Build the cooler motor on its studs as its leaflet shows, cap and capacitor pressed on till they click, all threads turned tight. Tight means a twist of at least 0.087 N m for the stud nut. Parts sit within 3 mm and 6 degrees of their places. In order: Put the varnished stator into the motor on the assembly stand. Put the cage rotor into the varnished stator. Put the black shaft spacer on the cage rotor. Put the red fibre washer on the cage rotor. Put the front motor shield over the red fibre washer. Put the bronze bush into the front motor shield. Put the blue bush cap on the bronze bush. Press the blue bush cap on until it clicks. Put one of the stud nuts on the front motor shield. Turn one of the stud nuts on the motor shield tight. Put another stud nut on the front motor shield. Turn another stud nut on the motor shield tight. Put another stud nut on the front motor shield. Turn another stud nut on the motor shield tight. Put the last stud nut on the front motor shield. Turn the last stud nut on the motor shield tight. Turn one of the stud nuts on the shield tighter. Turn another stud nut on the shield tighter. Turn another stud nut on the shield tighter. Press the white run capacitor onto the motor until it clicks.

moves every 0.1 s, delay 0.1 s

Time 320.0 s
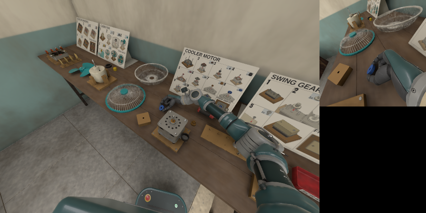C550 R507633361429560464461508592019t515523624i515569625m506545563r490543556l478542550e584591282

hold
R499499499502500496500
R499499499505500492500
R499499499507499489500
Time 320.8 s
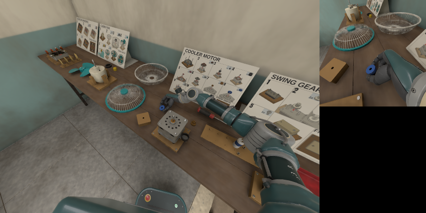C550 R507633361444578471461506592019t515523624i515569625m506545563r490543556l478542550e588584284

R499500499502500497500
hold
R499500499
hold
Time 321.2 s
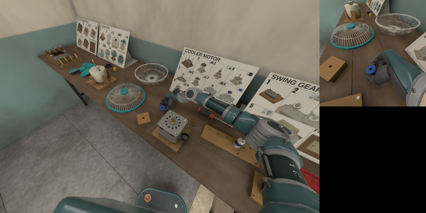C550 R508634361447581473461505592019t515523624i515569625m506545563r490543556l478542550e588581285

hold
R499501499
hold
hold
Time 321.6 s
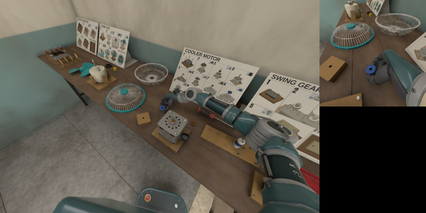C550 R508634361447581473461505592019t515523624i515569625m506545563r490543556l478542550e588582285

R498501499t501507499i501494499
Rt500500499i499500500
Rt500499500i500501500
Rt500499500i500502500
Rt500499500i500503500
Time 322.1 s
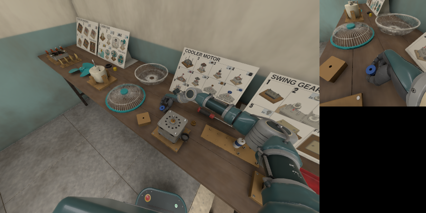C550 R507634361447581473461505592022t515520624i515570625m506545563r490543556l478542550e588582285

Rt500498500i500504500
Rt500493500i499510501m500499504r500499504l500499503
Rt500494500i499512501m500498507
Rt500496500i499513501m500498507r500498507l501498506
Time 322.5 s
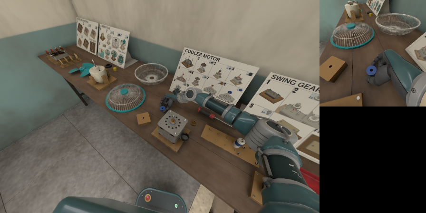C550 R507634361447581473461505592028t515516625i516573625m506545565r490542558l478541552e588582285

Ri499511500m500500506l500499503
Ri499509500m500500505r500501503
Rr500500502l500500502
Rr500500502
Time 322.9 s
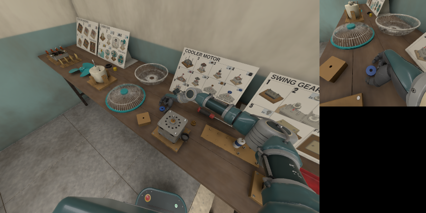C550 R507634361447581474461505592034t515514624i515582625m506543573r490541563l478540556e588582285

Rt500501500r500499502
Ri499503500l501500502
hold
Ri499502500r500500501
Rl500499501
Ri498501500
hold
Ri498500500
Ri499500499
Ri499499499
hold
R500498498503498498500
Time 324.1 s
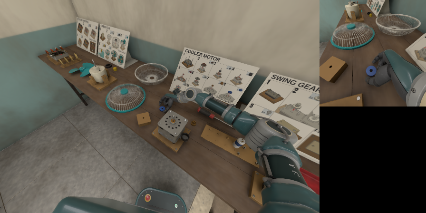C550 R507634361447581474461504592033t515514624i515582625m506543574r490540566l478539560e588582285

R499492498509494495500i499498500
R498485497515489493500
R497482496519485490500i501498501
R497483496521483488500
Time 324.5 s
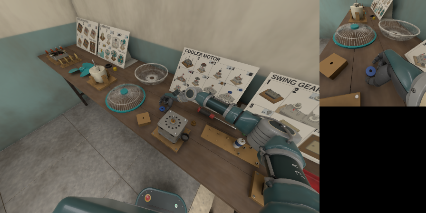C550 R507631361454586479453496588032t515514624i514581625m506543574r490540566l478539560e590580284

R497485495521481487500
R497488494521480485500e503486503
R497489493520479484500e502485504
R497490494516481485500e500486505
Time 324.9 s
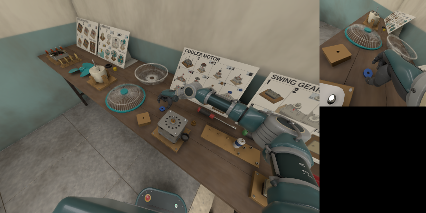C550 R507625360476597498429484568032t515514624i515579626m506543574r490540566l478539560e591575285

R498492495512485487500
R498494496508490490500
R498496497505494494500
R499498498503497497500
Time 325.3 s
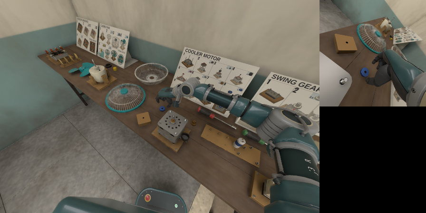C550 R508621359494599513413488547032t515514624i515579626m506543574r490540566l478539560e592569287

R499499499
hold
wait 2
Rt500499500i500501500m500500501
Rt500494501i502508501m499501512
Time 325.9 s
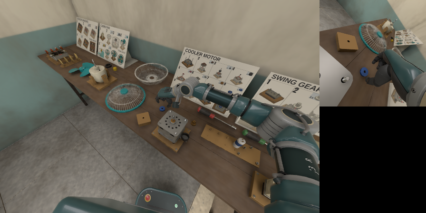C550 R508621359496599516411489545032t515514624i515579626m506543574r490540566l478539560e591569287

Rt500484501i505515501m498515535
Rt500478499i507522499m499537546
Rt500480497i506515498m501557536
Ri504511497m502547516
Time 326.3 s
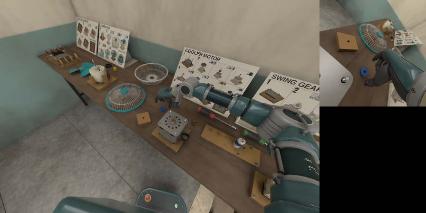C550 R508621359496599516411489545061t515500625i519595627m505557610r490540566l478539560e591569287

Ri502505499m502528503
hold
Rm500504499
hold
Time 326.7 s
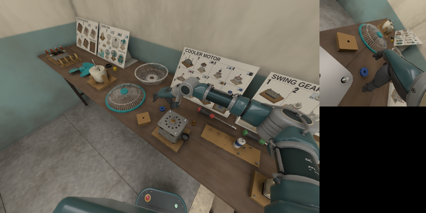C550 R508621359496599516411489545096t515488623i524606624m507605626r490540566l478539560e591569287

Rt500511502i500492502m500496500
Rt500516502i500486501m500490500
Rt500517501i500486501m500488500
Rt500512500i500490500m500488500
Rt500511500i500490500m500488500
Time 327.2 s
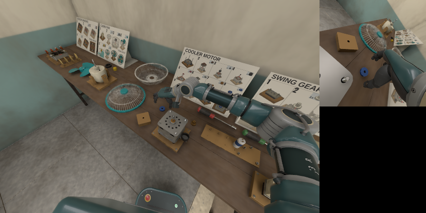C550 R508621359496599516411489545077t515502625i523593626m506597625r490540566l478539560e591569287

Rt500508500i500489500m500488500
Rt500505500i500502500m499500500
Rt500510499i500501500m500499500r500500499l501501499
Rt500501500i500497500m500496500r500499500l501500500
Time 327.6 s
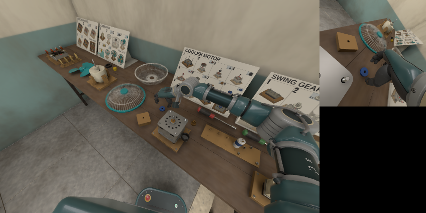C550 R508621359496599516411489545055t515513624i523583626m506584625r490540566l478539560e591569287

Ri500497499m500495500
Ri500496500m500495500
Rt500503500i500499500m500498500r500500499
Rt501512499i500495500m500496499r500501498l500500498
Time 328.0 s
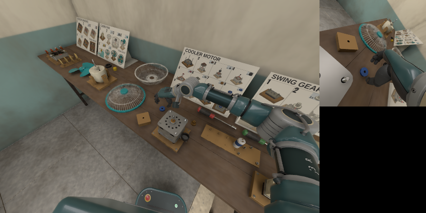C550 R508621359496599516411489545052t515515624i523582625m506581625r490540566l479539560e591569287

Rt500499500i500498500m500499500r500501500l500501500
hold
Rr500500501l500500501
hold
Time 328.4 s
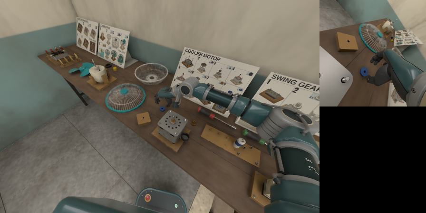C550 R508621359496599516411489545047t515517624i523579626m506579625r490540566l479539560e591569287

hold
hold
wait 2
R496514503492499498500
R494528506485499496500
